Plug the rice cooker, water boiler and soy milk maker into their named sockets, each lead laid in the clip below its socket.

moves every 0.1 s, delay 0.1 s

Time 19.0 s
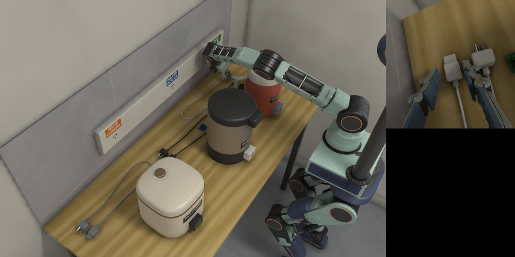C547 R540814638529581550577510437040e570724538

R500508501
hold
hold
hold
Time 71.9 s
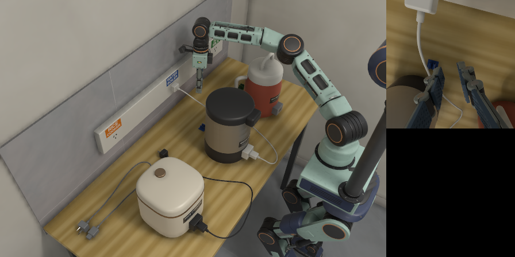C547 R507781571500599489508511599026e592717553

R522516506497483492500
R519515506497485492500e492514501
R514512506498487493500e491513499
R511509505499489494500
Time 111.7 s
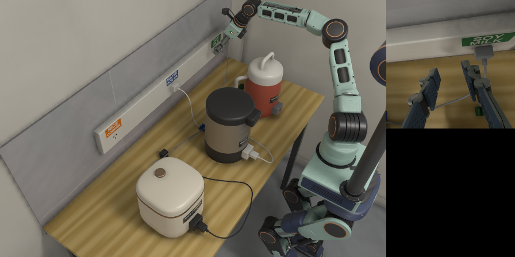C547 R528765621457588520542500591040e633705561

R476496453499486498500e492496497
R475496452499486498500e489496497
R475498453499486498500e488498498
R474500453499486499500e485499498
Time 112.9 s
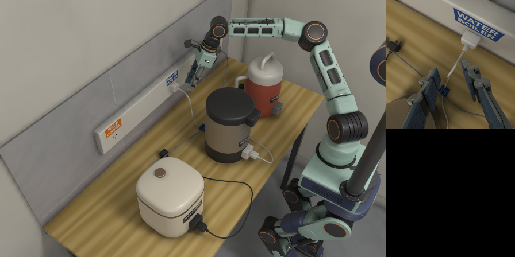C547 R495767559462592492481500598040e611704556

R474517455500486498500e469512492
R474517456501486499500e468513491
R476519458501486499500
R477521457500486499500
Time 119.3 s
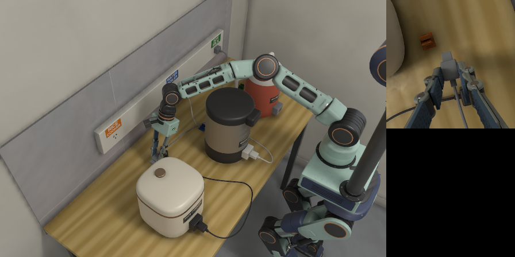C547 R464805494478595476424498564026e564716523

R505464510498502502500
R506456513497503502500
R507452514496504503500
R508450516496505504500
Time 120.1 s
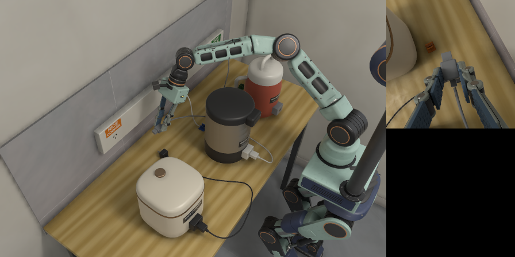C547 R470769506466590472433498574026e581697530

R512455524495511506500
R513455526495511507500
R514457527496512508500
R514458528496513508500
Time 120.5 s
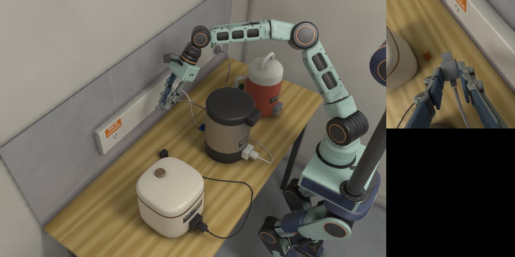C547 R475749517453584472446497584026e596687533

R515459530496514508500
R516460532496514508500
R518463533496514508500
R519466536497515508500
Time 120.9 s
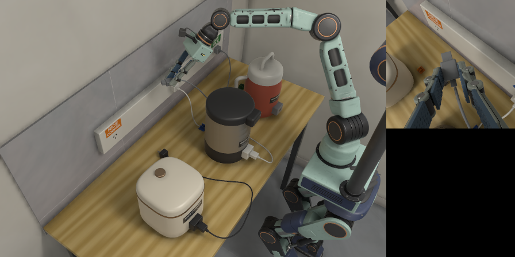C547 R481731530438576479465497594026e612678531

R521469539497515507500
R522473540498515506500e528490491
R523478542498515505500
R523481543499515505500
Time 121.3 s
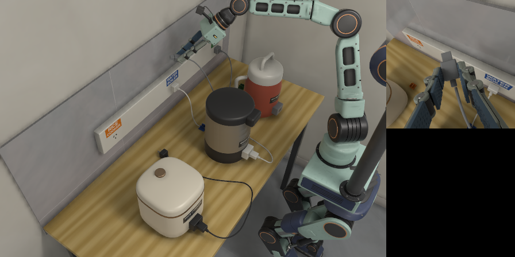C547 R490717547427568492488499599026e626672527

R524485544500514505500
R526488545500514504500
R526490545500514503500
R526492545501514502500
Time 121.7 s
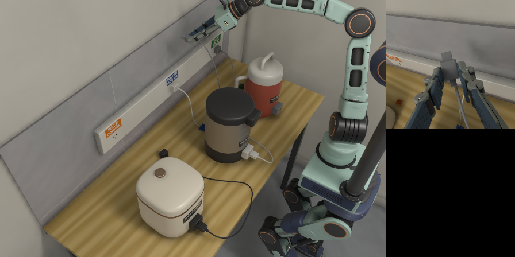C547 R501710566422562508510500600026e635669522

R527493546501513502500
R528495546500512502500
R529496547500511502500
R529497545501511502500
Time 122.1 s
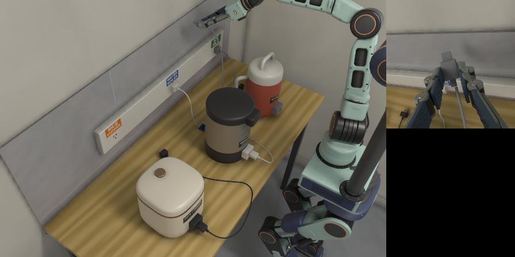C547 R513707586423559523529500596026e639668519

R530499544501510501500
R530499544500509500500
R531501544500508500500
R532503543500508500500
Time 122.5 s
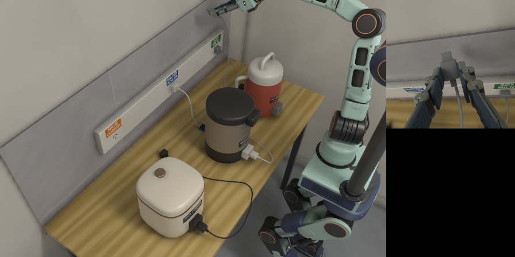C547 R525706606426558534542500591026e641669522

R535503541500507500500e511508514
R537504539500505499500
R540506535500503499500
R542508531500502498500
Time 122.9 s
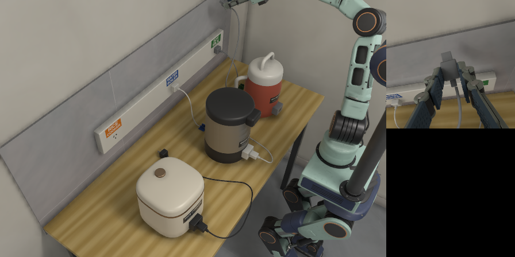C547 R540708624430558541551500586026e646672528

R545509527499500497500
R546509523498498497500
R549511519498497497500
R550512515498496497500
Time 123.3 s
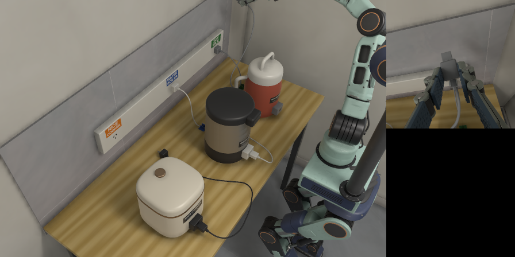C547 R559712636432561540551500586026e653677533

R546511512498495496500
R541510509498495496500
R531509506499496497500
R521506504499497498500
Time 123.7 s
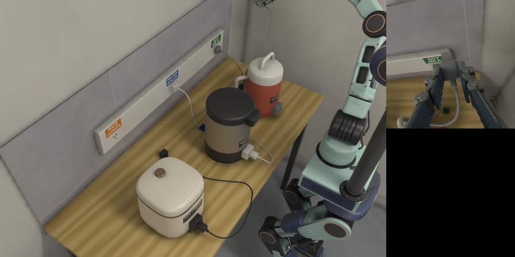C547 R579717642433566534545500589026e661683538

R510502502
hold
hold
R508504494500497499500
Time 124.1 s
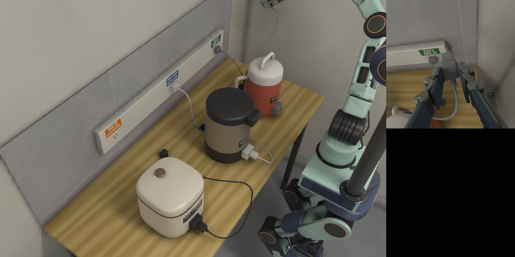C547 R585718643433567531542500591026e663685539

R518509488500493497500
R529512482499489496500
R536516477498486495500e521510500
R540519475498485494500
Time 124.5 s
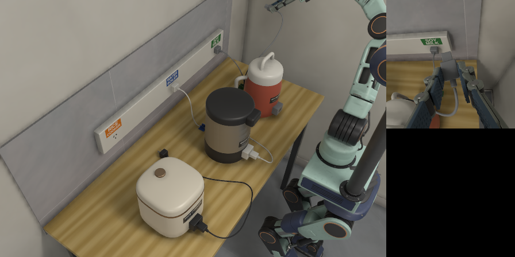C547 R592721638433570525534499594026e667685538

R542521473498485494500
R540522472498487494500
R539524471498489494500
R537526471498492495500
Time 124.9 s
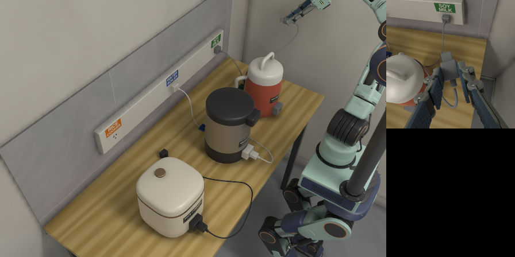C547 R610730627435575510513499599026e676688535

R535528471499495495500
R534530471499499495500
R531531471499502496500e517494471
R529533471499504496500e516494469
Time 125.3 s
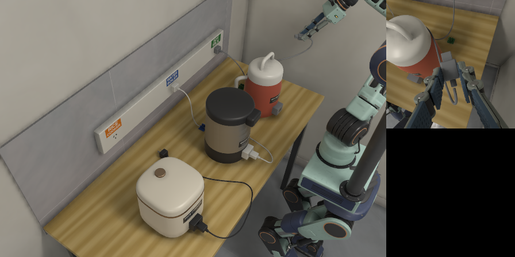C547 R626742614440580504506499600026e684686525

R527534470499505496500
R521535469499507497500
R516538468499509497500
R508540468499512497500
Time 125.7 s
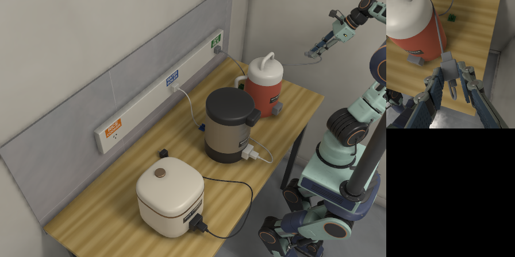C547 R637757601444582508514499599026e690683510

R498540468499513497500
R489540469499514498500
R484538470499515498500
R480537472499516499500
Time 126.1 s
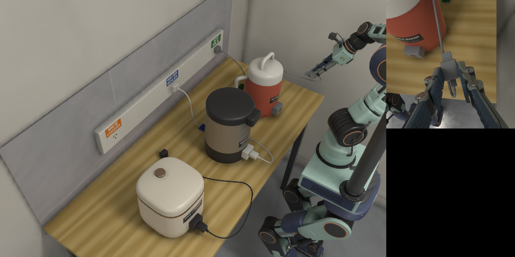C547 R636775588449584518533499594026e687677497

R480535473499515499500
R483530477499512499500
R486525480499510499500
R489519485499508499500
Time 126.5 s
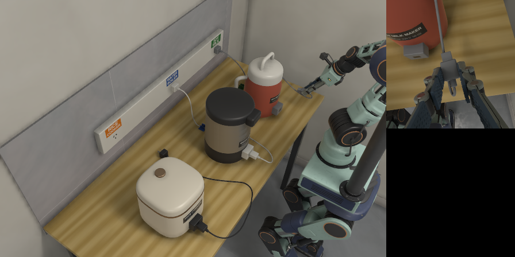C547 R628790576455585529553499585026e681672494

R492514489499506499500
R496508494
hold
hold
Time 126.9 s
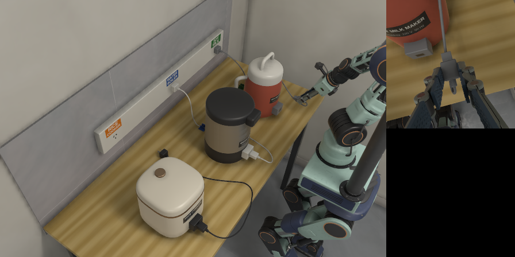C547 R625796571459585532561499579026e679671495

R500499500
hold
hold
R507502508500498500500
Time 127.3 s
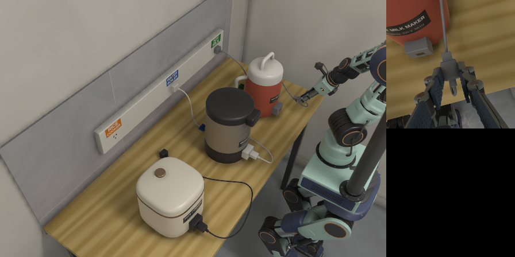C547 R625796571459586532561499580026e678671495

R516505516500497500500
R525507522499495501500
R530508525499495500500
R533508527500494499500
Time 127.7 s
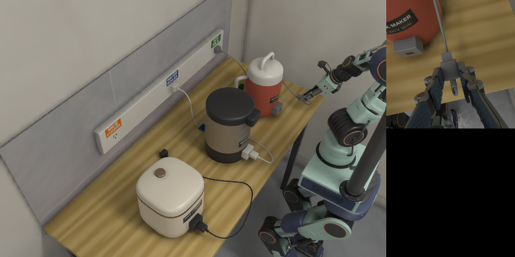C547 R631798577457585529557500582026e684675499

R533508527501493499500
R534508526500493499500
R536508526500492499500
R535506524500491499500
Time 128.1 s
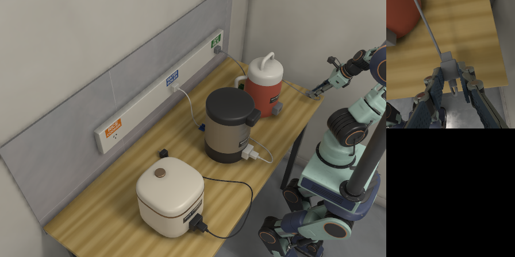C547 R645802589454585524548501588026e694685507

R533505522501491499500
R526504517501493499500
R518503511500495499500
R508501505
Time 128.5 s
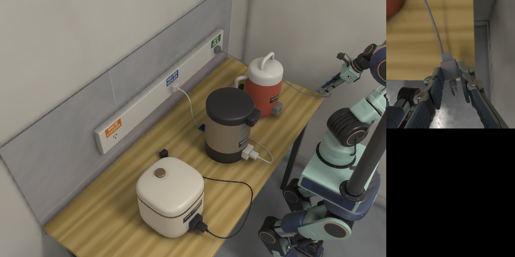C547 R659804598452586518536500593026e702695513

hold
hold
R500500500
R500500500500500501500
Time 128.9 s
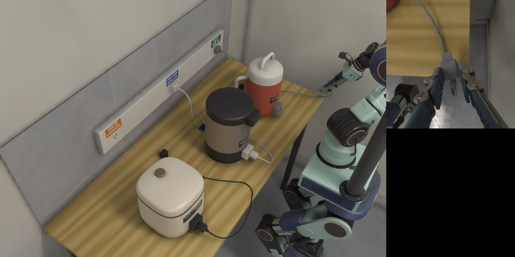C547 R661805599452586517534500594026e702696514

hold
B501504500
B502512500
B502521500
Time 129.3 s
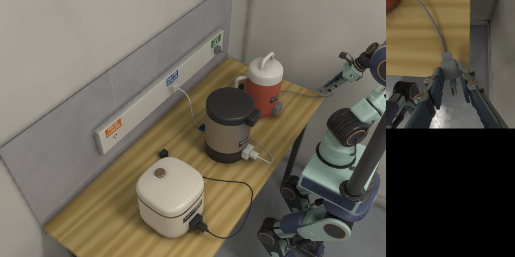C547 R661805599451586517534500594026e702696514

B503527500
B504529500
B504529500
B503525500
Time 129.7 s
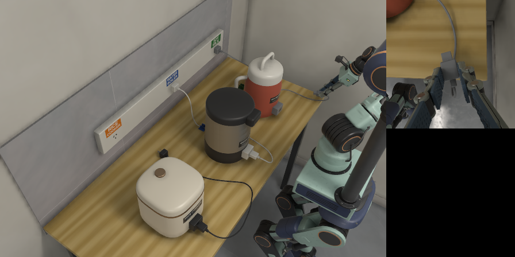C547 R654805591451586517534500594026e695696506

B502519500
B501511500
hold
hold
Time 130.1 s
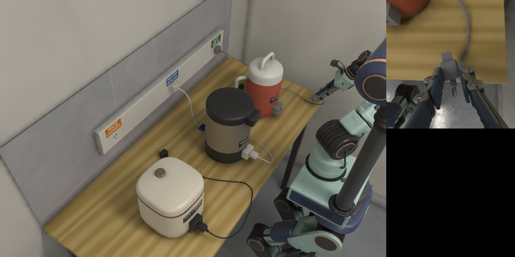C547 R648805584452586517534500594026e689696499

hold
hold
hold
R496497491500503500500
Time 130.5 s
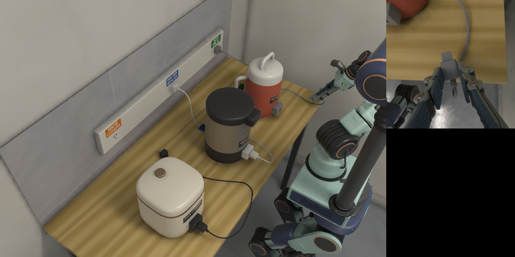C547 R648805585451586517534500594026e689696499

R491494481500506500500
R485491472500509500500
R481491467500511500500
R477495464500511500500
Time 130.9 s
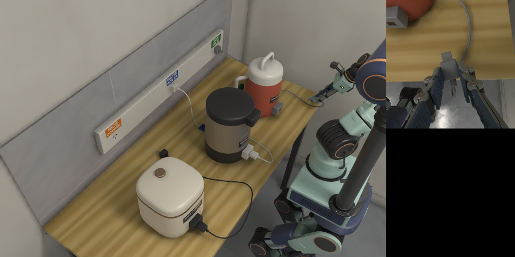C547 R644802578453586521542500591026e686690493

R474500464500510500500
R472505468499509501500
R471508472499508501500
R469510480500506501500
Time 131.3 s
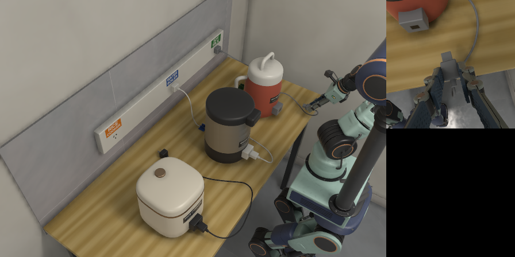C547 R634802563458586529556499583026e678679482

R469511489500505501500
R470510497500504501500
R473509503
R479506507500501500500
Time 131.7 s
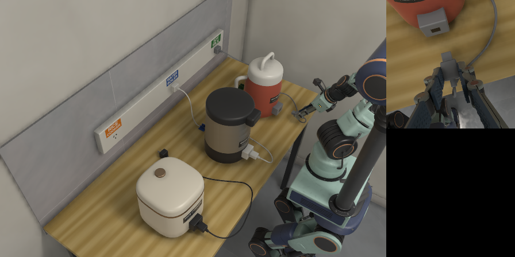C547 R620806557459585533563500578026e674677486

R484504508
R491502505
hold
hold
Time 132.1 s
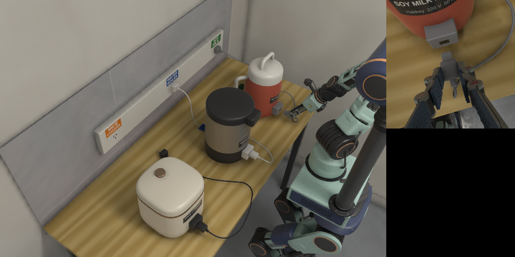C547 R613809559460586533564500577026e670677494

R496499504
R491499509501501500500
R490500510
R492501507
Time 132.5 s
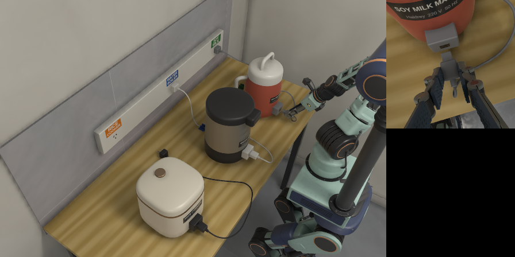C547 R611808561460585534564500577026e669677495

R494501505
R494500505
hold
hold
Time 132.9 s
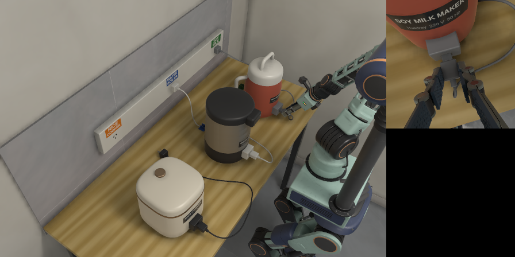C547 R608809563461585534564500576026e667677499

hold
R496499504
R493499506501500501500
R492499507
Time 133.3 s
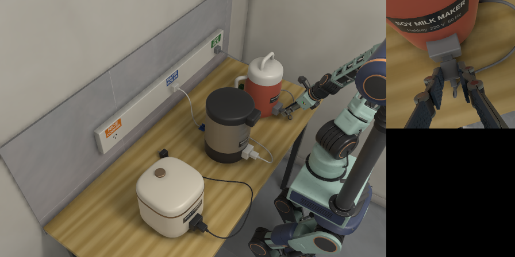C547 R608809564461586534564500576026e666677500

R491499508501499502500
R492499507
hold
R494499505502500501500
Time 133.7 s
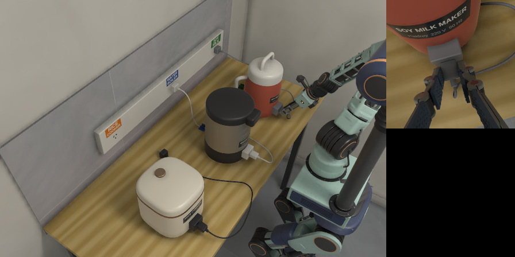C547 R606809565460586533564501577026e665677502

hold
R494499506
R492499507
R491499508
R491499508
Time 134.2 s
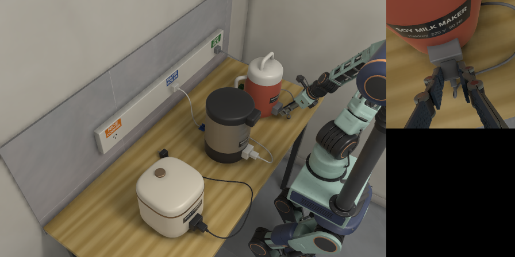C547 R606809565460586533564501577026e665677502

hold
R493499507
hold
R494499506
R498499503
R501499499501500501500
